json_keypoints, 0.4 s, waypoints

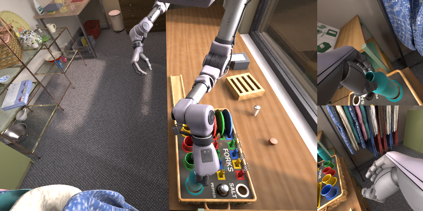R 177 -156 273, 9 72 -69, 96 -25 -14, 26, tips 15 26 125, 22 67 125, 5 67 125, -13 68 122, -33 68 109. L 546 306 240, 0 -1 -100, -81 -59 1, 22, tips 14 -29 124, 22 -66 125, 5 -67 125, -12 -43 56, -28 -40 51. Base. Camera 751 333 851, -51 -39 -77, -52 85 -9
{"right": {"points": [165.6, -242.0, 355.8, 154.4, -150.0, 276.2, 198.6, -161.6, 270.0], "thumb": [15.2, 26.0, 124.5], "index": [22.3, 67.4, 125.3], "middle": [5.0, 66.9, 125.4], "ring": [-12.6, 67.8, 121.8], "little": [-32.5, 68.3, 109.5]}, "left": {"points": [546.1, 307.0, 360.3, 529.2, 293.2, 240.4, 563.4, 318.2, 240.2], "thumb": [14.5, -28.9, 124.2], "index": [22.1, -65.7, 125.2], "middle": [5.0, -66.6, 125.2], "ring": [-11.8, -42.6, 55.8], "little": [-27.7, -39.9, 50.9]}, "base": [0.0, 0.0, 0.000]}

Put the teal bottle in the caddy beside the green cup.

{"right": {"points": [165.7, -242.0, 355.8, 154.7, -150.0, 276.3, 198.6, -161.5, 270.0], "thumb": [15.3, 25.6, 124.5], "index": [22.3, 67.2, 125.6], "middle": [5.0, 67.2, 125.4], "ring": [-13.0, 67.7, 121.8], "little": [-32.4, 68.4, 109.4]}, "left": {"points": [545.2, 305.1, 354.8, 535.0, 296.3, 234.8, 557.4, 312.6, 234.9], "thumb": [17.7, -55.2, 114.2], "index": [21.2, -52.6, 121.1], "middle": [5.0, -52.3, 119.3], "ring": [-11.5, -41.8, 56.3], "little": [-27.5, -39.9, 50.8]}}
